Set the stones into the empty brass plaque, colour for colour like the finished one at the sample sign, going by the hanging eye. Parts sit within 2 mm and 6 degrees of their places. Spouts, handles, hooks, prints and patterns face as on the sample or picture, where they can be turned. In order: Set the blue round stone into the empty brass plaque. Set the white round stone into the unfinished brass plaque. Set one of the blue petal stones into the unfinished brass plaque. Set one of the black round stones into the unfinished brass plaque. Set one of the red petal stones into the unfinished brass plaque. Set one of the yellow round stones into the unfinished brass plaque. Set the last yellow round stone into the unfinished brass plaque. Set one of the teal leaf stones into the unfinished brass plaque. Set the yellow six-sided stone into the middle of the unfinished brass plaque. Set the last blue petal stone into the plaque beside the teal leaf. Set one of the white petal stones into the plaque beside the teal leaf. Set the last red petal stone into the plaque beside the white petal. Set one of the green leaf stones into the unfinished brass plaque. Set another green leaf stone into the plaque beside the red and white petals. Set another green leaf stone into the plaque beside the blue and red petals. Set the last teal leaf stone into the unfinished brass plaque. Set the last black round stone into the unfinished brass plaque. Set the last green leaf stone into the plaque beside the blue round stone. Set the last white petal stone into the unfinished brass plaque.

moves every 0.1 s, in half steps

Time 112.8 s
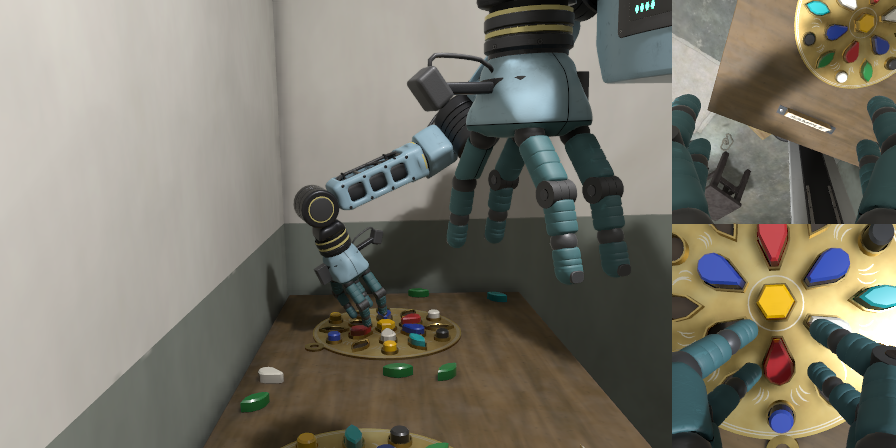C509 R511581506538591518543500410035t519475631i519526631m481526631r481474631e558500510 L534523355500600500466500594112t519566631i519434631m481434631r481566631e592465305

R524456427500532500500t500502500i500498500m500497500r500502500
R531470401500542500500t500506499i500490498m500490498r500510498
R537484384498548499500t500499501i500501501m500502501r500499501e525534465
R540492374499550497500i500502501r500498501e525540457
R542498371499550497500
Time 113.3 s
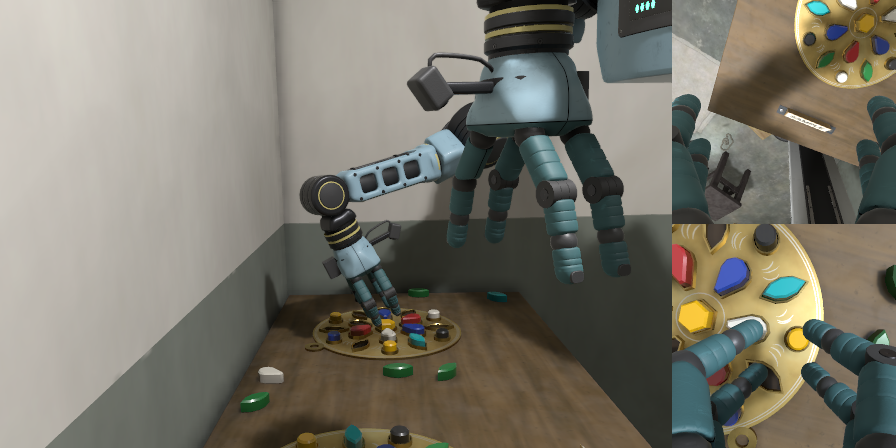C509 R517576486541591507517500401028t519477631i519522631m481522631r481478631e563504508 L534523355500600500466500594112t519566631i519434631m481434631r481566631e592465305

R540502374499552497500m500502500
R536508383498552499500
R531516401498548499500
R523522422500542500500
R516524447500532500500
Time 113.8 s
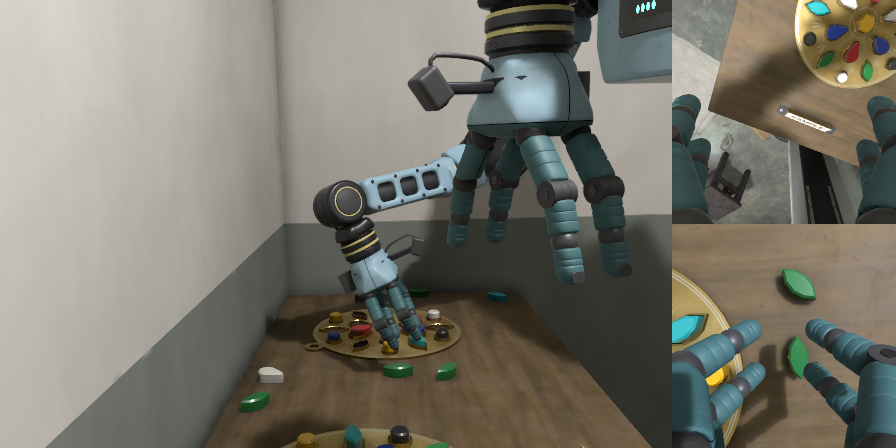C509 R523579465542591494485500401030t519477631i519523631m481523631r481477631e568511499 L534523355500600500466500594112t519566631i519434631m481434631r481566631e592465305

R509522469500522500500
hold
R504506493
hold
R503500499
hold
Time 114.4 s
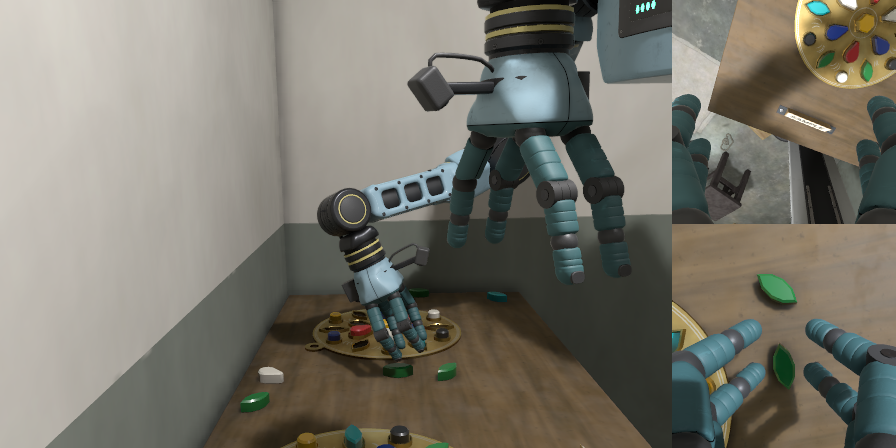C509 R524581462541591490478500403030t519477631i519523631m481523631r481477631e570512497 L534523355500600500466500594112t519566631i519434631m481434631r481566631e592465305

hold
R502512501
R501526503500498500500
R502534501
R500534500
R500528500
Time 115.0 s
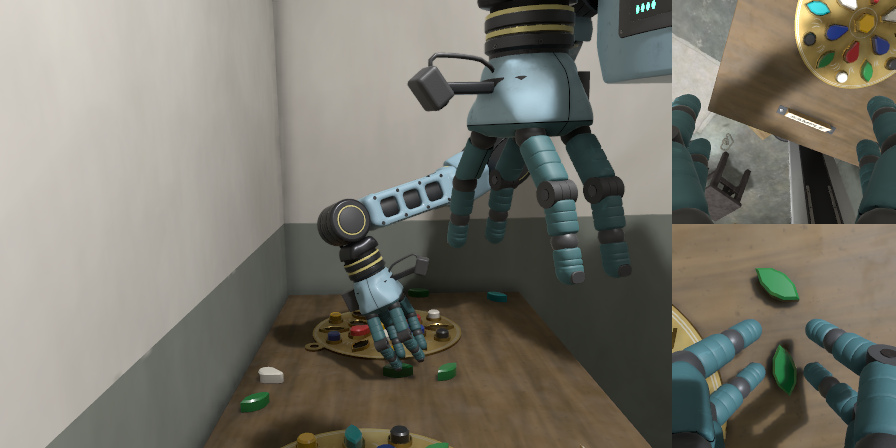C509 R524586462542590491478500402030t519477631i519523631m481523631r481477631e569513495 L534523355500600500466500594112t519566631i519434631m481434631r481566631e592465305

R500520500
R502512501
hold
hold
Rt500505500i500495500m500495500r500505500
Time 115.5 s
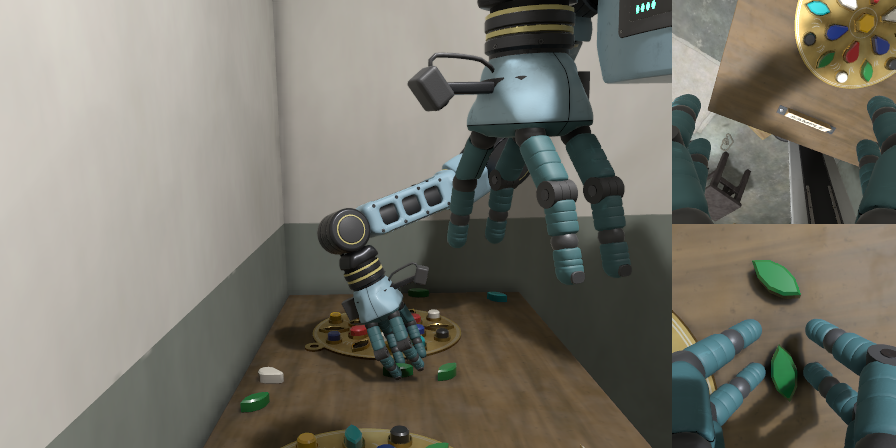C509 R524588462542590491478500402030t519477631i519523631m481523631r481477631e568513494 L534523355500600500466500594112t519566631i519434631m481434631r481566631e592465305

hold
Rt500505500i500495500r500505500
Rt500502500i500498500r500502500
Rt500507498i500490497m500491497r500509497
Rt500502500i500498500m500497500r500502500
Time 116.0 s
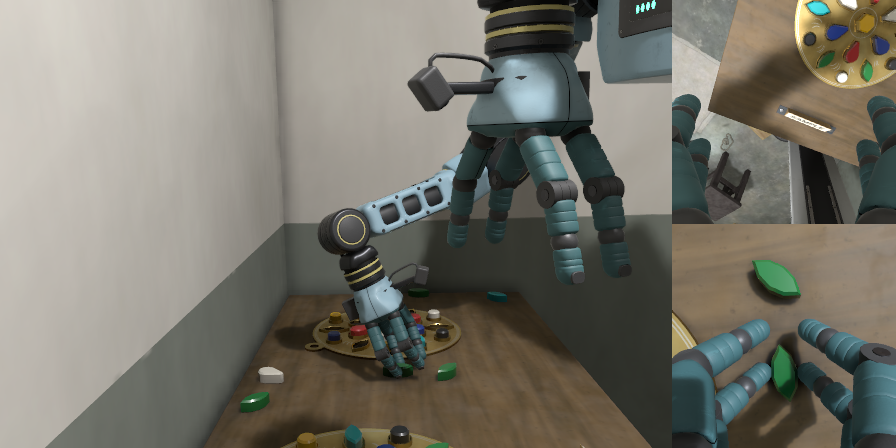C509 R524588462541591491478500402016t519484631i519516631m481518631r481483631e568513494 L534523355500600500466500594112t519566631i519434631m481434631r481566631e592465305

R502498501t500506498i500491497m500491497r500510497
R502488501t500510496i500485494m500482493r500518493
R504474502t500498501i500503501m500499500r500501500
R506460510m500499501
R514448521
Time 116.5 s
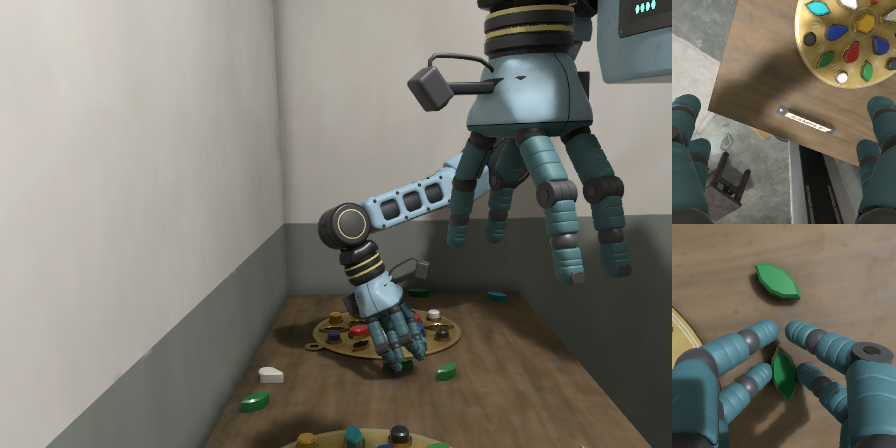C509 R524586463541591491478500402008t519487630i519511629m481517631r481483631e569513496 L534523355500600500466500594112t519566631i519434631m481434631r481566631e592465305

R523446543
R537450564m500497500r500502500
R547462587m500496499
R555474603e563474566
R559486612r500503500
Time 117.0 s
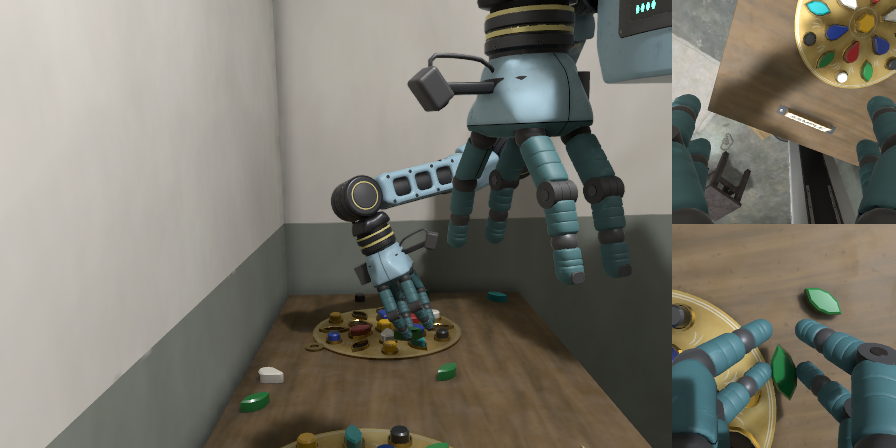C509 R530577475541591491478500402015t519484631i519516631m481517632r481482632e577509507 L534523355500600500466500594112t519566631i519434631m481434631r481566631e592465305

R562492615r500504499
R562496615m500496498
R562500615
R558506609
R555514603r500505498
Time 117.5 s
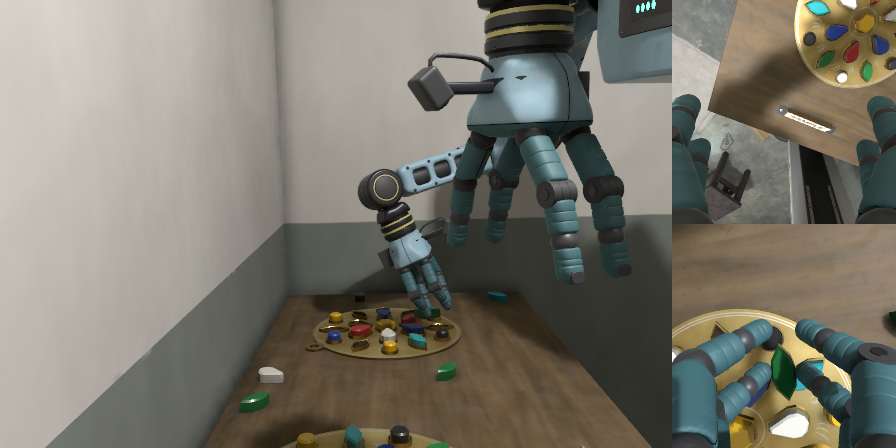C509 R541576498541591490478499402015t519484631i519516631m481516631r481483632e590502519 L534523355500600500466500594112t519566631i519434631m481434631r481566631e592465305

R546522585
R537526569
R526524545m500495498r500505498
R516520526
R510512512
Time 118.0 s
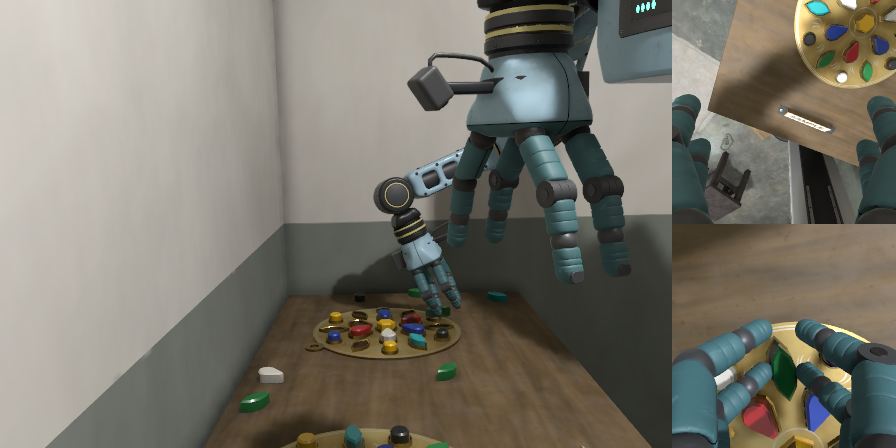C509 R548581511542590490478500402015t519484631i519516631m481517631r481483631e594498522 L534523355500600500466500594112t519566631i519434631m481434631r481566631e592465305

R504506505
Rr500506498
Rm500494499
hold
hold
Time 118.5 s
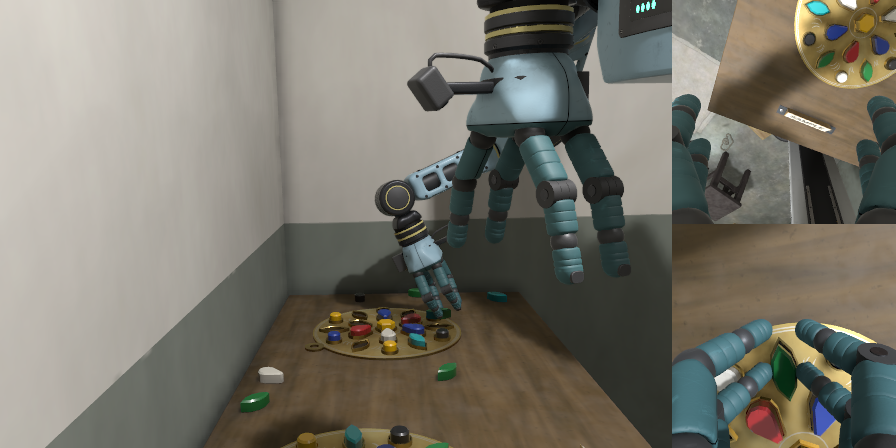C509 R548582512541591491478500402015t519484631i519516631m481517631r481483631e594498522 L534523355500600500466500594112t519566631i519434631m481434631r481566631e592465305

hold
R501508498500502500500
R501516498
R501522498m500493498r500507498
R501522498499502502500
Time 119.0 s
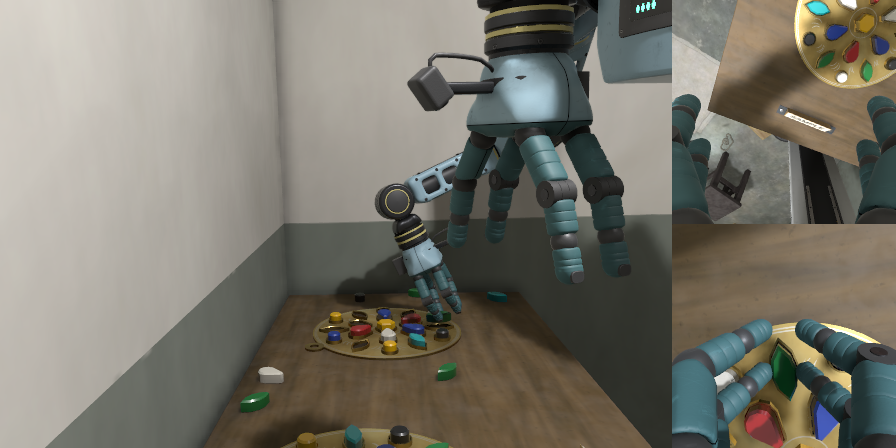C509 R548584511542590490478500403015t519484631i519516631m481517632r481483631e593499521 L534523355500600500466500594112t519566631i519434631m481434631r481566631e592465305

R500520500m500493497
R502516501t500494500i500506501m500499498r500501499
Rt500492500i500508501m500502498r500498499
Ri500507500m500503498r500497498
Rm500504499r500496499
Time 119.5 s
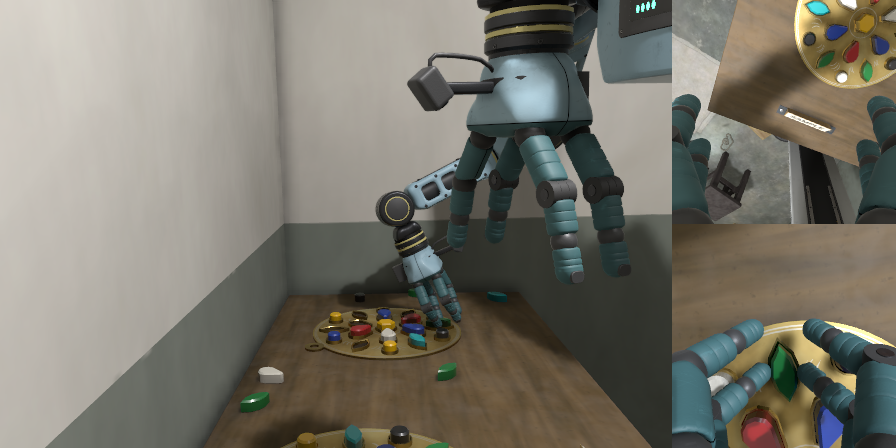C509 R548587512541591490477499403028t519477631i519522632m481518630r481482630e592500520 L534523355500600500466500594112t519566631i519434631m481434631r481566631e592465305

Rm500504501r500496500
Rm500504501r500496501
Rm500503501
R503496499
R503494499
R503484499
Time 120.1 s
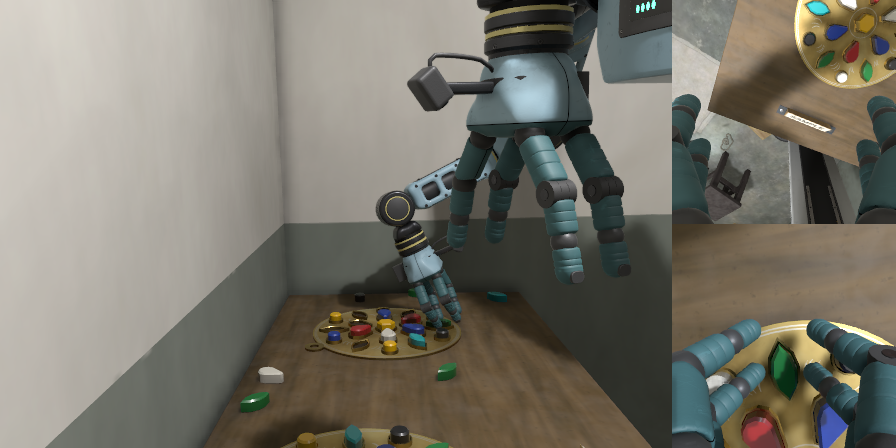C509 R548587512541591490477499403031t519476631i519524631m481523631r481477631e593500520 L534523355500600500466500594112t519566631i519434631m481434631r481566631e592465305

R501472498
R497458494501506498500
R490450488499512497500
R478450477498522495500e494506495
R467458467497532492500
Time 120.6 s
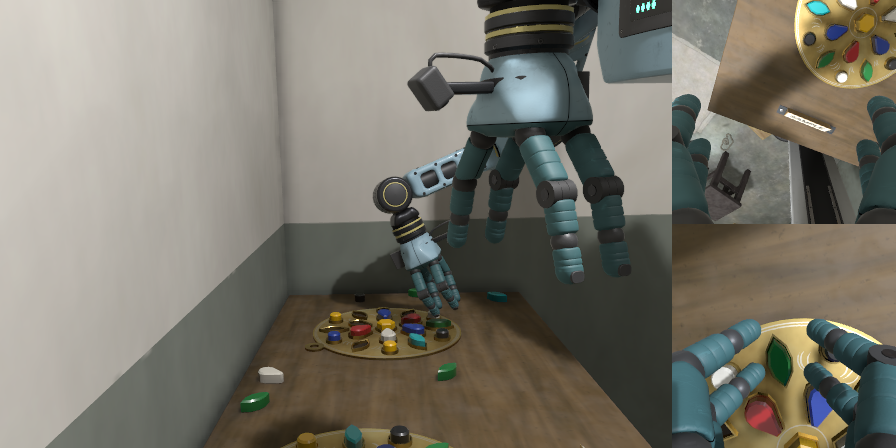C509 R546580510541590488472500404031t519476631i519524631m481523631r481477631e594499522 L534523355500600500466500594112t519566631i519434631m481434631r481566631e592465305

R455472456496540491500
R446484447496548491500
R439492444494550490500
R438496441494552490500
R437496443493552492500
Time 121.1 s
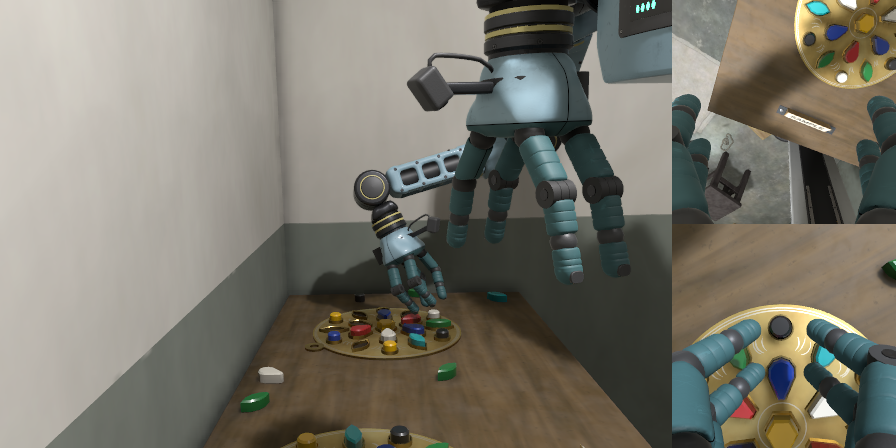C509 R536576500541587472444500417031t519476631i519524631m481523631r481477631e586504516 L534523355500600500466500594112t519566631i519434631m481434631r481566631e592465305

R437496443493552492500
R437496443492552494500
R437498443490552493500
R437498443489552494500
R439498444489552494500
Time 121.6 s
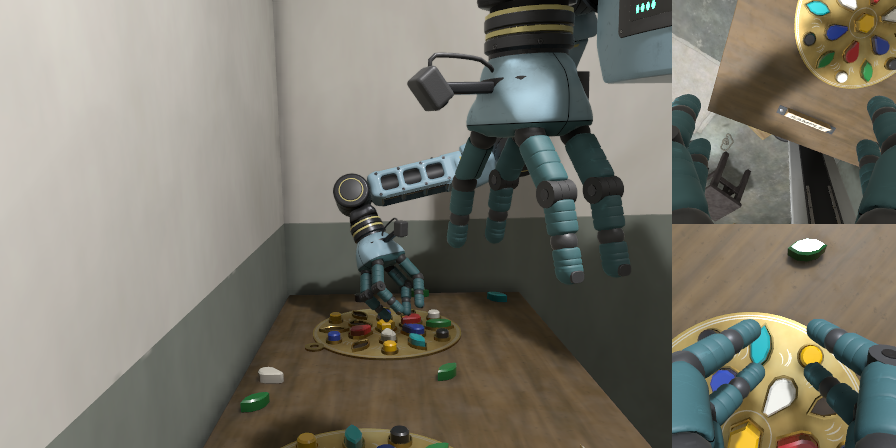C509 R523576488533583455419500441031t519476631i519524631m481523631r481477631e579509508 L534523355500600500466500594112t519566631i519434631m481434631r481566631e592465305

R438498445491552495500
R438498445491552495500
R438498445490552497500
R438498445489552499500
R440498446489552499500
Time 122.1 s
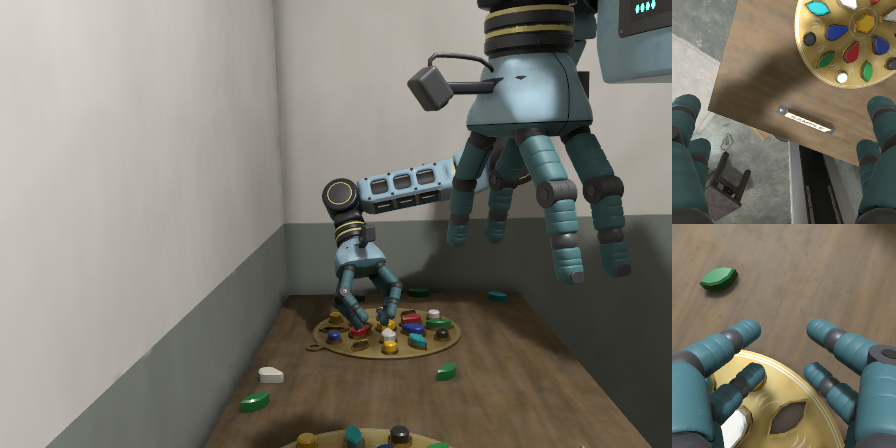C509 R511575477517578440404500473031t519476631i519524631m481523631r481477631e575512500 L534523355500600500466500594112t519566631i519434631m481434631r481566631e592465305

R440496446489552499500
R439496448488554501500
R440498446488554501500
R439498448487554503500
R440498446489552503500
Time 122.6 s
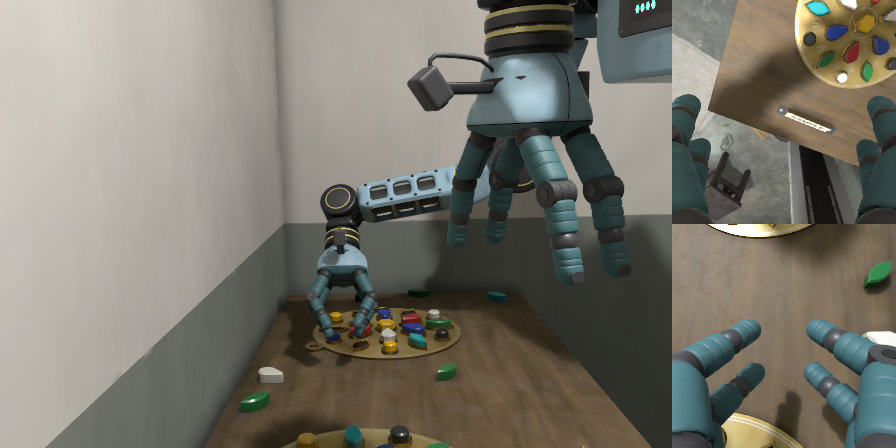C509 R498575466495573432400500508031t519476631i519524631m481523631r481477631e574515492 L534523355500600500466500594112t519566631i519434631m481434631r481566631e592465305

R441498449489552503500
R442498447489552503500
R442496447489552503500
R442496447490552506500
R442498447490552506500e509508430
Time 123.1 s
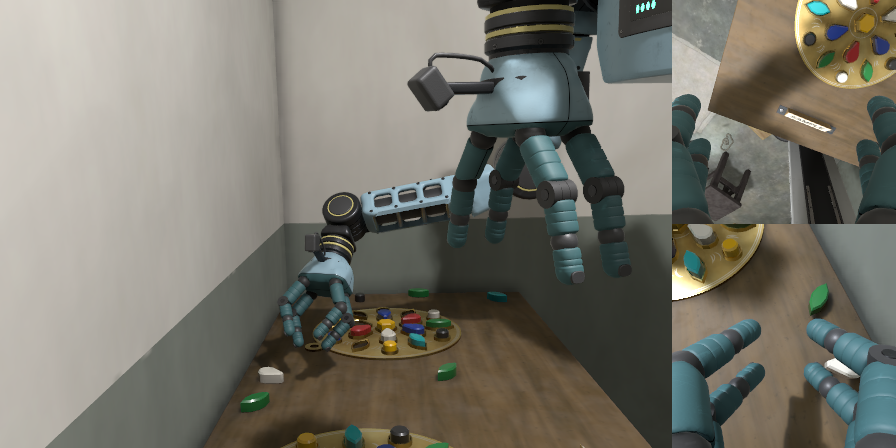C509 R486575456470568433409501542031t519476631i519524631m481523631r481477631e575517482 L534523355500600500466500594112t519566631i519434631m481434631r481566631e592465305

R443498448491554509500
R443498448491554509500
R443498448493554510500
R445500449493552510500
R451506452494552508500
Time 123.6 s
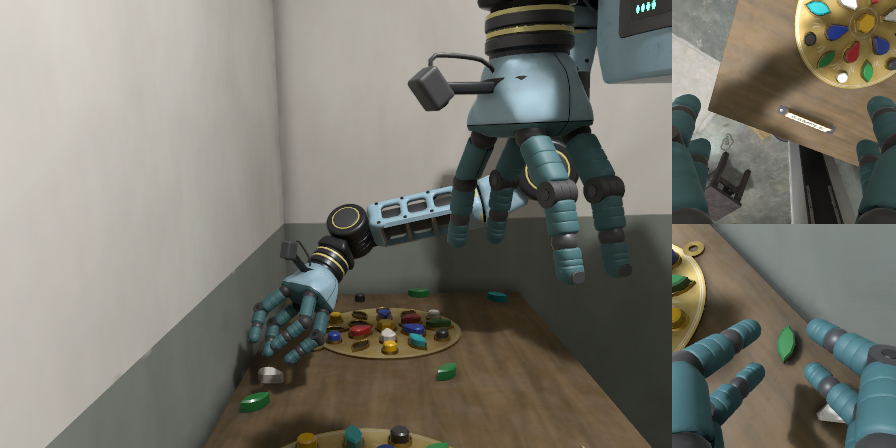C509 R474575446445562445429500571031t519476631i519524631m481523631r481477631e577518468 L534523355500600500466500594112t519566631i519434631m481434631r481566631e592465305

R459514461494548508500
R469522468495544509500
R482524479498534508500
R490522488500522504500
R498514495501512503500
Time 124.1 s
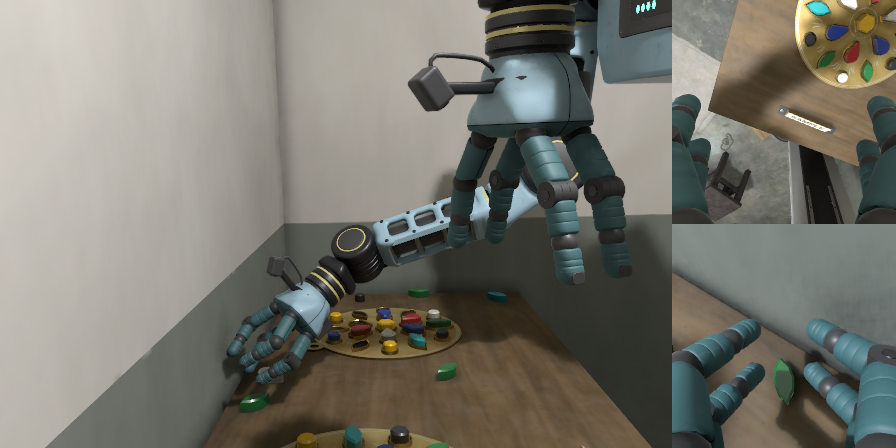C509 R467579440429558460451500587031t519476631i519524631m481523631r481477631e577516458 L534523355500600500466500594112t519566631i519434631m481434631r481566631e592465305

hold
hold
hold
hold
R500512500
R498526499
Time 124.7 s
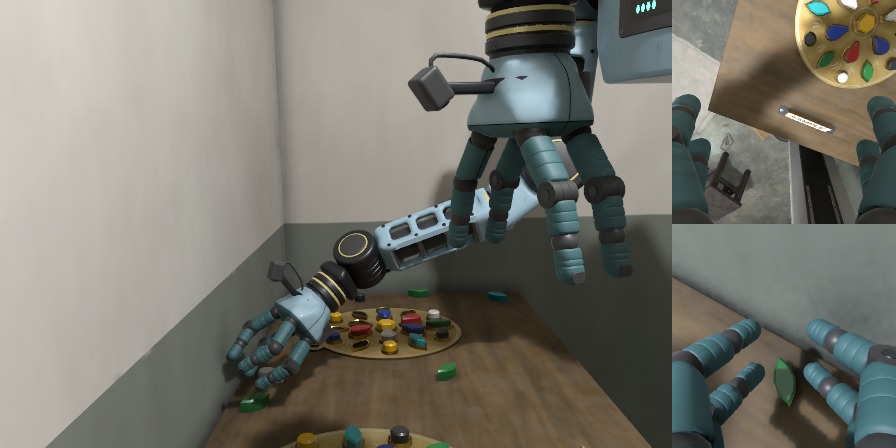C509 R467580439428557462453500588031t519476631i519524631m481523631r481477631e576516458 L534523355500600500466500594112t519566631i519434631m481434631r481566631e592465305

R498536499
R500536500
R502530501498502499500
R501520503
hold
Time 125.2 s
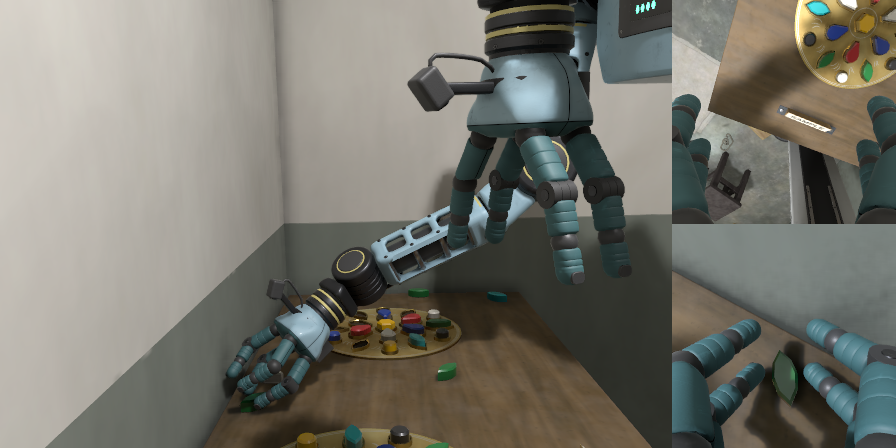C509 R466586439428557462453500589031t519476631i519524631m481523631r481477631e573516460 L534523355500600500466500594112t519566631i519434631m481434631r481566631e592465305

R502504501
hold
Rt500506500i500495500m500496500r500504500
hold
Rt500506500i500495500m500496500r500504500
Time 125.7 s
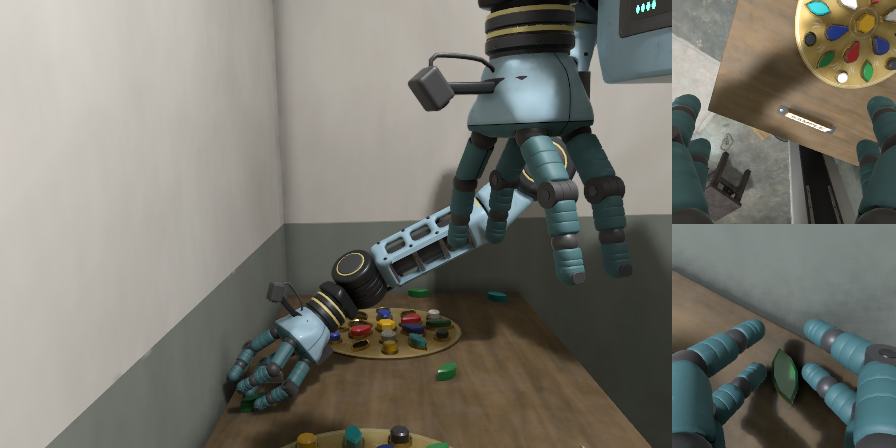C509 R466587439427557462454501589024t519481631i519521631m481521631r481479631e572516460 L534523355500600500466500594112t519566631i519434631m481434631r481566631e592465305

Rt500504500i500495500m500496500r500504500
Rm500496500r500504500
Rt500505498i500493498m500494498r500507498
R502498501t500510496i500486494m500486495r500514495
R502488501t500499500i500501500m500498500r500502500
